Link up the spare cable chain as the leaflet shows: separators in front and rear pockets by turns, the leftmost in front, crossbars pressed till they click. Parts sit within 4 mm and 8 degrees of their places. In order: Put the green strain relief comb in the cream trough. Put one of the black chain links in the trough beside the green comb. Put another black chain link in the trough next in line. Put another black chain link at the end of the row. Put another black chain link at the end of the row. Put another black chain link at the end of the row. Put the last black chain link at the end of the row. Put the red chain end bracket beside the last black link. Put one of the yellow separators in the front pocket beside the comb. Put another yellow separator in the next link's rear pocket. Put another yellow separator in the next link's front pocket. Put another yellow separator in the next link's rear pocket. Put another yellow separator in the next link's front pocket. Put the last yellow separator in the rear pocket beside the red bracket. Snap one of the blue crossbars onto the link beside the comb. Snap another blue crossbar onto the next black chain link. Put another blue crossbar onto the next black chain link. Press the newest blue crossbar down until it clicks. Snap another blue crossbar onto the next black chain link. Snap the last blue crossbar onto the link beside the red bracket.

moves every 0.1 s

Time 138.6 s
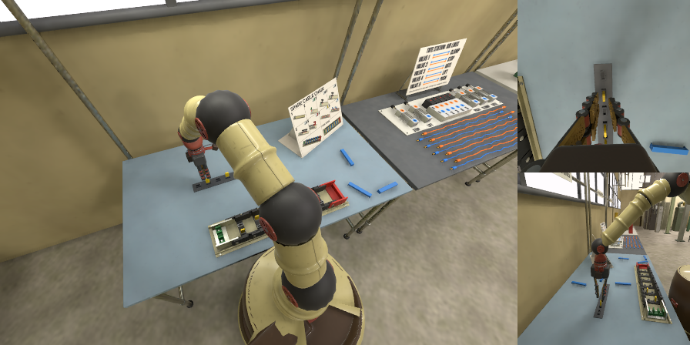C554 R437706394500600500463500593020e487569330

R502509500
R502519500
R502525500
R501519500
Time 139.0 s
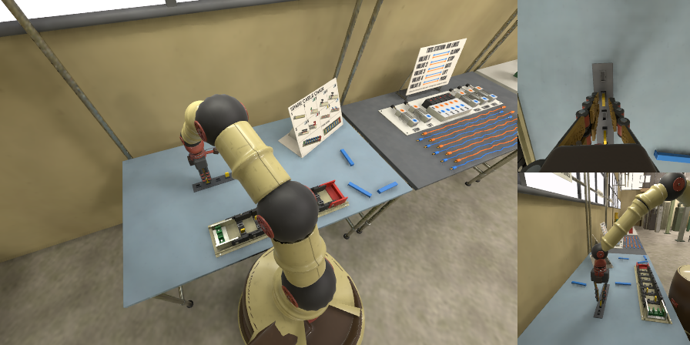C554 R437714395500600500463500593020e485573333

R502510500
hold
R502498499
R502498499500501500480
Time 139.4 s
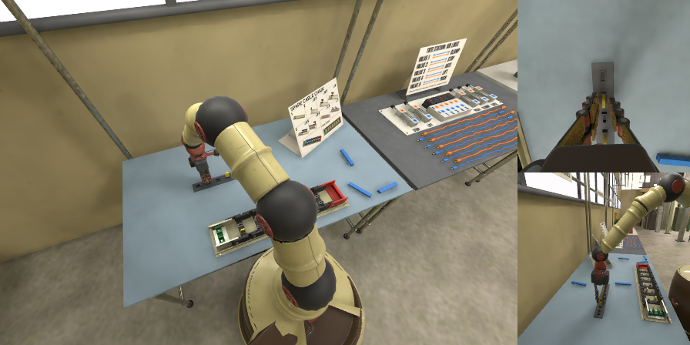C554 R437715394500600500463500593020e485574334

hold
hold
R501499500
hold
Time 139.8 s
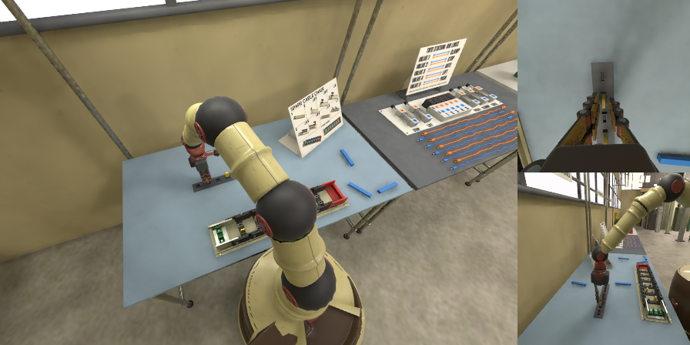C554 R437715395500600500464500593015e485574334

hold
hold
hold
hold
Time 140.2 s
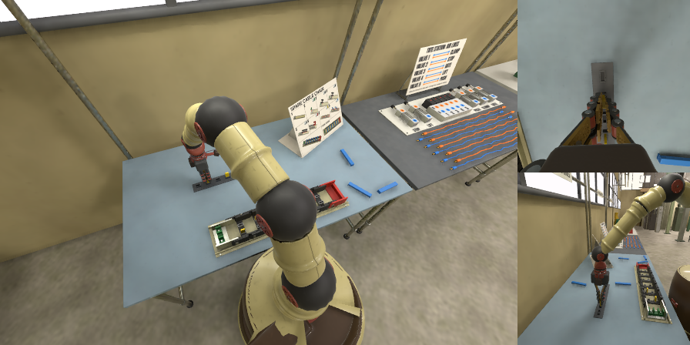C554 R437715395500600500464500593005e485574334

hold
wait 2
R501486500
R503473498
R512458493
